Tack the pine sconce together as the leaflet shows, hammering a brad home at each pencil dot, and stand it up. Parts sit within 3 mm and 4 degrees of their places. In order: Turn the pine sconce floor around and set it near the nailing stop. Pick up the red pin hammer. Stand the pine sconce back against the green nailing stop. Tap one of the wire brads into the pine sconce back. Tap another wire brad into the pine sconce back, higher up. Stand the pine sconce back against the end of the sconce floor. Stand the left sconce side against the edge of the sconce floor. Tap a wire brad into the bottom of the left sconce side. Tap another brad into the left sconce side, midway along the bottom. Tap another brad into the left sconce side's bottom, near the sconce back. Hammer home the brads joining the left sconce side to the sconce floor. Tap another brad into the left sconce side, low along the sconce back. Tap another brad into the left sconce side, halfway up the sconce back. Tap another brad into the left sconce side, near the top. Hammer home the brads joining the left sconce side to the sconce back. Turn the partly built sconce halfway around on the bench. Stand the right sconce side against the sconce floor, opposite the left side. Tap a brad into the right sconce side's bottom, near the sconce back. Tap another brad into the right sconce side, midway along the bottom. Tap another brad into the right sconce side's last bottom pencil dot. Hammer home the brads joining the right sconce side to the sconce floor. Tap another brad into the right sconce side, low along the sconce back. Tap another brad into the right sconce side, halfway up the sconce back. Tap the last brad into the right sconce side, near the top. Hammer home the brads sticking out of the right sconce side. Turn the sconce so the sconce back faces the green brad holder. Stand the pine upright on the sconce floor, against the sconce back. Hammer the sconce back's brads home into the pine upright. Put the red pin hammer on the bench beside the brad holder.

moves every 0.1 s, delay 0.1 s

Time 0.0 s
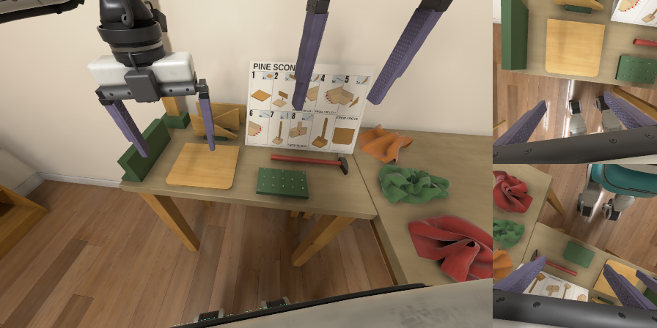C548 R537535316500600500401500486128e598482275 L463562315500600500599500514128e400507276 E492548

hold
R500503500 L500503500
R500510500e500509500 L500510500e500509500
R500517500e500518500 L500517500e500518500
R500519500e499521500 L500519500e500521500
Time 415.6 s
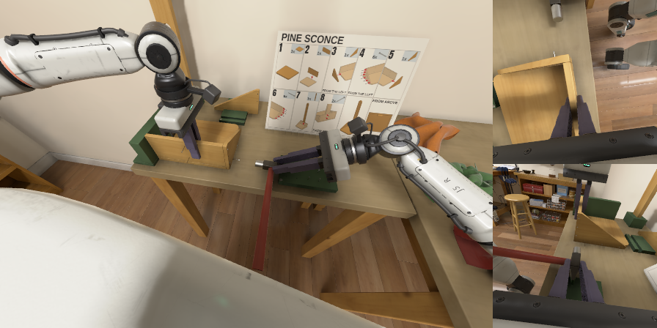C552 R519594321414549514516500599020e610571245 L463592330500600501482501402010e391527306 E520552

hold
R477501501499500500500
R457503503499500499500
R456502503
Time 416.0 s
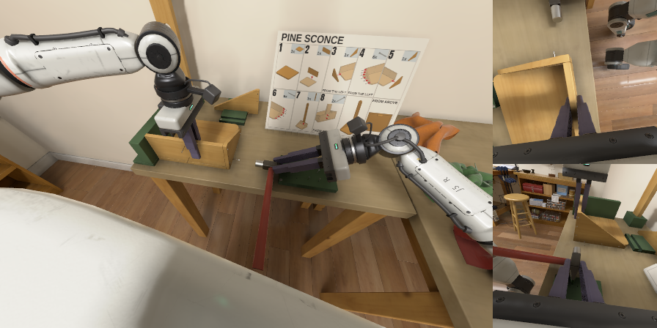C552 R516595322414550514516500599020e608571246 L463592330500600501482501402010e391527306 E520552

R466501503
R476500502
R483499501
R487499501499500502500
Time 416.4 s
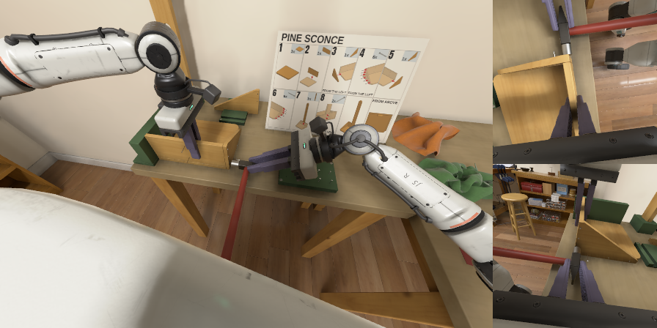C552 R501596323415551514516500599020e601572253 L463592330500600501482501402010e392527306 E520552

R483498500500500504500
R478498501500500504500
R474497501500500505500
R472497501 L498501500
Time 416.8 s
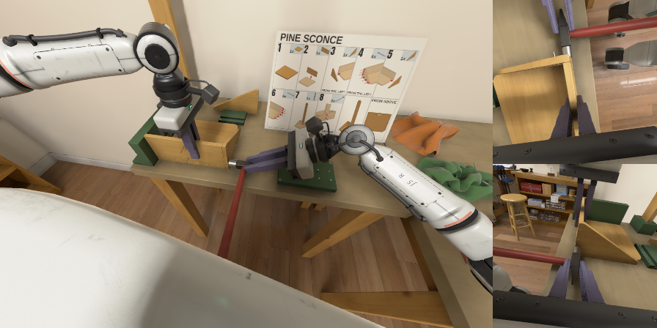C552 R499596324415550514516500599020e600573254 L462592330500600501482501402010e390528306 E520552

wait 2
L497501500
hold
L497501500
hold
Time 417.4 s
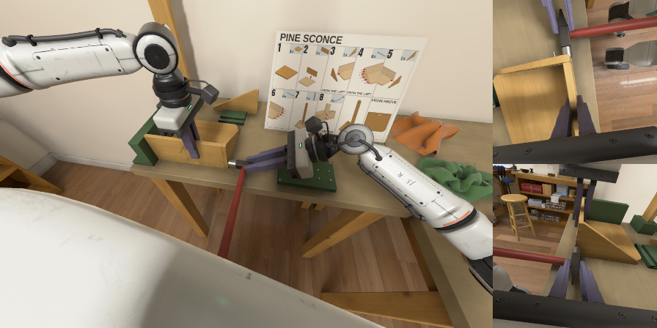C552 R499596324415550514516500599020e599573254 L462592330500600501482501402010e390528306 E520552

R473497500 L498501500
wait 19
R475497500
R486498500500500502500
R502498499499500500500
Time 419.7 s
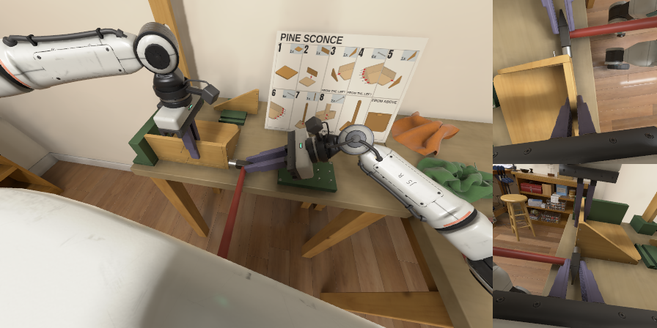C552 R499596324415550514516500599020e600573254 L462592330500600501482501402010e390528306 E520552

R522499497
R539501497500500502500
R530500497 L497501501
hold
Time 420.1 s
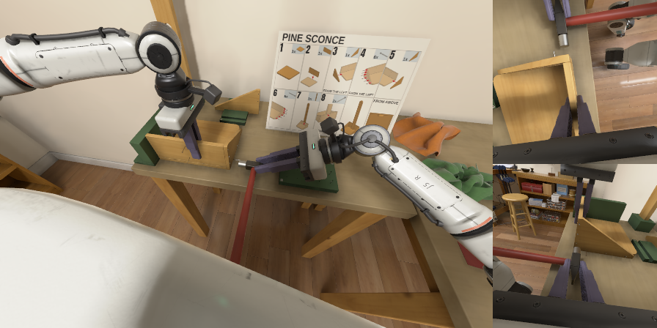C552 R509596322414550514516500599020e605572249 L463592329500600501481501402010e392527306 E520552

hold
hold
R481499502498500497500 L497501501
R465499503498501494500
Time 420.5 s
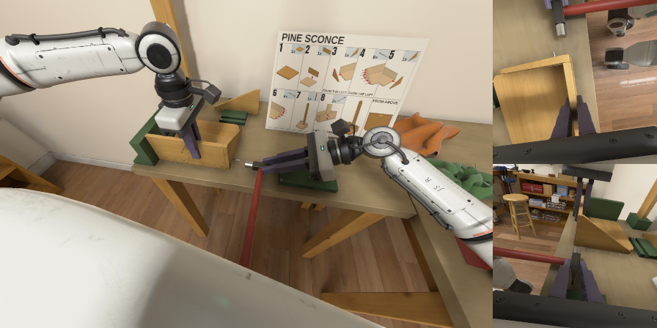C552 R511596322414550514516499599020e606572248 L463592330500600501481501402010e392527306 E520552

R469498503
R481498502499500500500
R486499501499499503500
R484498501500500504500
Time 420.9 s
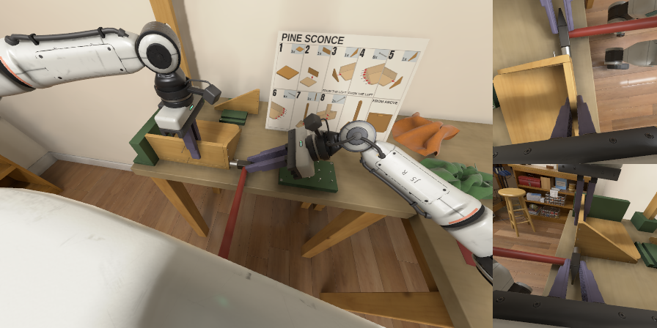C552 R500596323418555514517500599020e601570255 L463592330500600501481501402010e391527306 E520552

R479497501500500504500
R474497501500500505500
R473497500 L498501500
R472497500 L498501500
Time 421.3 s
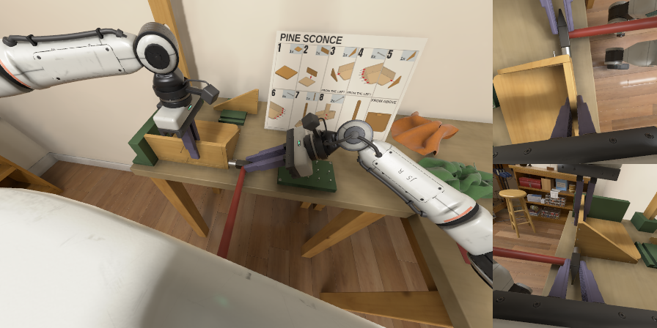C552 R499596324417554514517500599020e599571256 L462592330500600501482501402010e390528306 E520552

hold
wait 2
R472496500
hold
R473496500 L498501500
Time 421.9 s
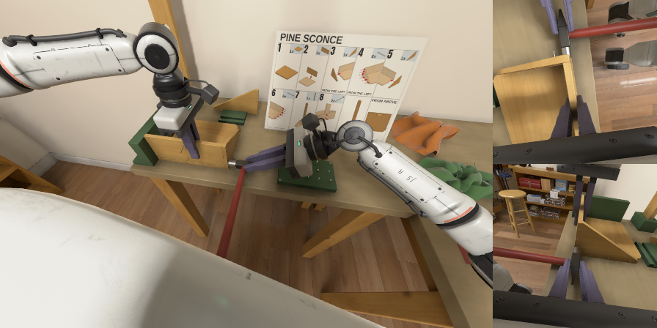C552 R499596324417554514517500599020e599571256 L462592330500600501482501402010e390528306 E520552

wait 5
R474497500
R481497500500500503500
R491498499500500501500
R502499498
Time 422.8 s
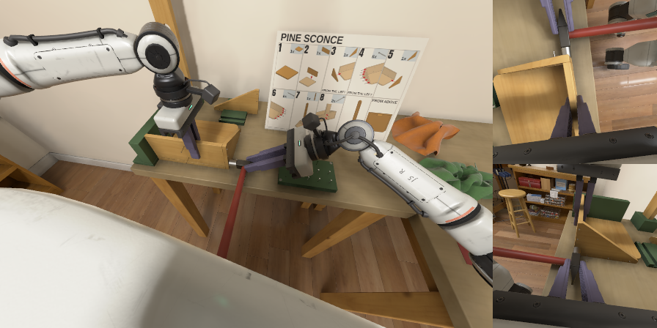C552 R499596324417555514517500599020e600571256 L463592330500600501482501402010e391527306 E520552

R514500497500499503500
R528501497500500504500
R532501497500500505500 L497501501
R520500498
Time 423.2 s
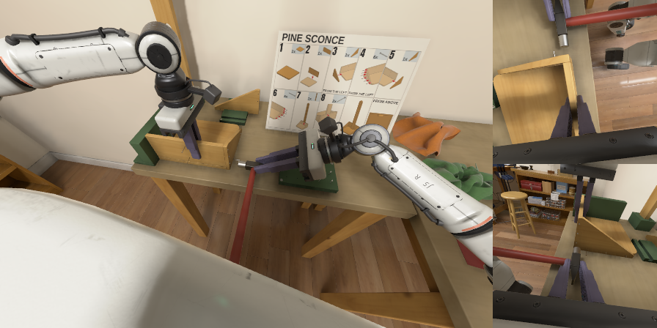C552 R508596323415551515517499599020e604572251 L463592329500600501481501402010e392527306 E520552

hold
R499500500 L497501501
hold
R500499502
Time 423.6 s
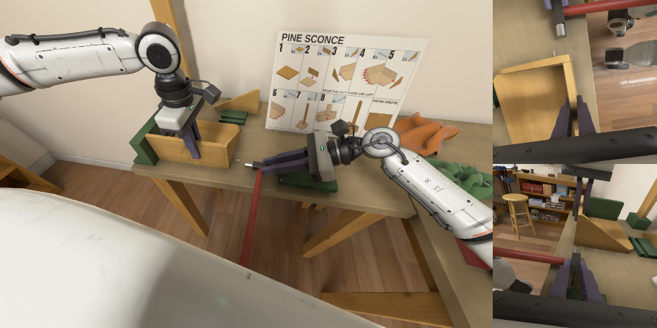C552 R511596322414550514516500599020e606572248 L463592329500600501481501402010e392527306 E520552

R503494512499498500500
R507491521499496500500
R507503519
R504518513
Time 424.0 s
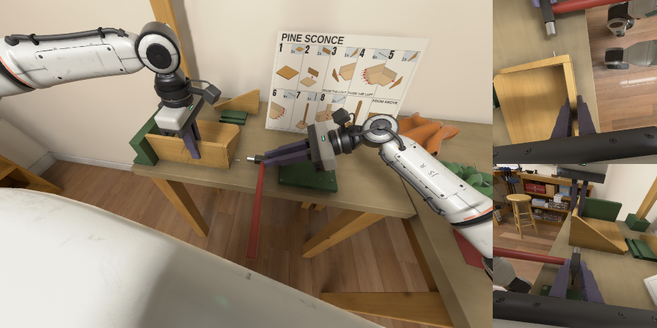C552 R513594328414550511512500599020e604571253 L463592329500600501481501402010e392527306 E520552

R502516506
R495505501
R466500501
R446499502
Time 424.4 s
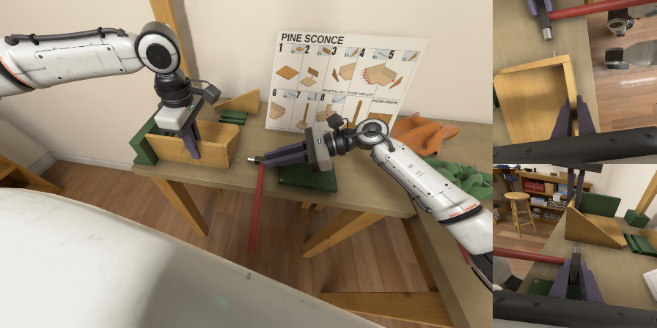C552 R512600331414550512513500599020e601572254 L463592330500600501481501402010e391527306 E520552

R488499499
R524500494
R530502498 L498501500500500500500
R517499501499500500500
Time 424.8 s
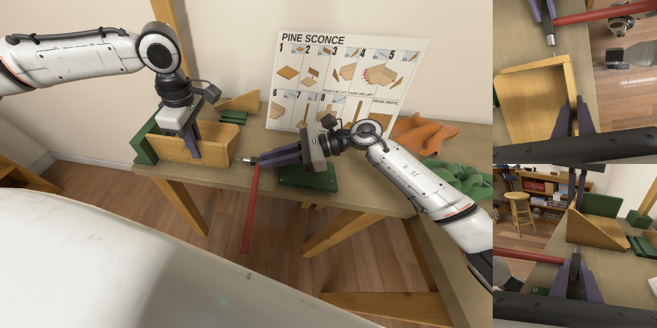C552 R513600330414550512513500599020e600572255 L464592330500600501481501402010e392527306 E520552

R502499501
hold
hold
hold
R466499502499502501500
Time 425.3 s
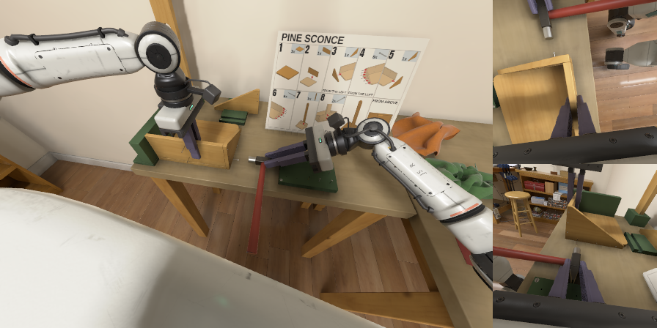C552 R514600330414551511513500599020e601572254 L463592330500600501481501402010e391527306 E520552

R442498502499503501500
R484498497
R525499494
R531502498
